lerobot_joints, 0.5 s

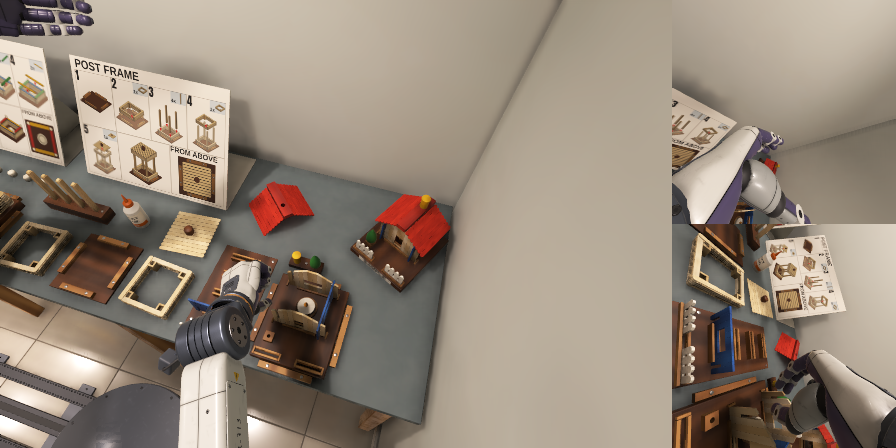R joints 15 68 -37 122 41 -40 -12, 490 -281 125, 41 -23 -89, 55 83 4, 19, tips 15 30 124, 23 63 125, 7 64 125, -10 40 66, -22 39 59. L joints 51 25 -20 123 52 -71 119, 547 37 542, 18 -98 1, -93 -17 33, 96, tips 15 12 123, 21 -106 124, 4 -106 125, -13 -107 122, -28 -104 102. Torso joints 771. Base. Camera 328 -521 766, 49 26 -83, 51 -86 3
{"right_j1.pos": 14.9, "right_j2.pos": 68.2, "right_j3.pos": -37.5, "right_j4.pos": 121.8, "right_j5.pos": 41.1, "right_j6.pos": -40.1, "right_j7.pos": -11.9, "right_grip.pos": 19, "right_thumb_x.pos": 14.9, "right_thumb_y.pos": 29.8, "right_thumb_z.pos": 124.1, "right_index_x.pos": 23.3, "right_index_y.pos": 63.0, "right_index_z.pos": 125.4, "right_middle_x.pos": 6.7, "right_middle_y.pos": 63.6, "right_middle_z.pos": 125.0, "right_ring_x.pos": -9.8, "right_ring_y.pos": 40.0, "right_ring_z.pos": 66.0, "right_little_x.pos": -21.6, "right_little_y.pos": 39.3, "right_little_z.pos": 59.2, "left_j1.pos": 51.4, "left_j2.pos": 25.1, "left_j3.pos": -20.1, "left_j4.pos": 122.8, "left_j5.pos": 52.1, "left_j6.pos": -71.3, "left_j7.pos": 119.0, "left_grip.pos": 100, "left_thumb_x.pos": 15.0, "left_thumb_y.pos": 12.0, "left_thumb_z.pos": 123.1, "left_index_x.pos": 21.1, "left_index_y.pos": -105.6, "left_index_z.pos": 124.2, "left_middle_x.pos": 4.0, "left_middle_y.pos": -106.2, "left_middle_z.pos": 125.3, "left_ring_x.pos": -12.6, "left_ring_y.pos": -106.9, "left_ring_z.pos": 121.5, "left_little_x.pos": -28.1, "left_little_y.pos": -104.4, "left_little_z.pos": 102.2, "t1.pos": 770.5, "forward.pos": 0.0, "left.pos": 0.0, "turn_left.pos": 0.0}

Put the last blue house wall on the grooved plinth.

{"right_j1.pos": 9.7, "right_j2.pos": 51.5, "right_j3.pos": -35.1, "right_j4.pos": 132.1, "right_j5.pos": 11.2, "right_j6.pos": -69.8, "right_j7.pos": 14.3, "right_grip.pos": 19, "right_thumb_x.pos": 15.0, "right_thumb_y.pos": 29.7, "right_thumb_z.pos": 124.0, "right_index_x.pos": 23.2, "right_index_y.pos": 63.1, "right_index_z.pos": 125.4, "right_middle_x.pos": 6.7, "right_middle_y.pos": 63.5, "right_middle_z.pos": 124.9, "right_ring_x.pos": -9.8, "right_ring_y.pos": 40.0, "right_ring_z.pos": 66.2, "right_little_x.pos": -21.4, "right_little_y.pos": 39.3, "right_little_z.pos": 59.2, "left_j1.pos": 51.4, "left_j2.pos": 25.1, "left_j3.pos": -20.1, "left_j4.pos": 122.8, "left_j5.pos": 52.1, "left_j6.pos": -71.3, "left_j7.pos": 119.0, "left_grip.pos": 100, "left_thumb_x.pos": 15.0, "left_thumb_y.pos": 12.0, "left_thumb_z.pos": 123.1, "left_index_x.pos": 21.1, "left_index_y.pos": -105.6, "left_index_z.pos": 124.2, "left_middle_x.pos": 4.0, "left_middle_y.pos": -106.2, "left_middle_z.pos": 125.3, "left_ring_x.pos": -12.6, "left_ring_y.pos": -106.9, "left_ring_z.pos": 121.5, "left_little_x.pos": -28.2, "left_little_y.pos": -104.4, "left_little_z.pos": 102.2, "t1.pos": 770.5, "forward.pos": 0.0, "left.pos": -0.2, "turn_left.pos": 0.0}
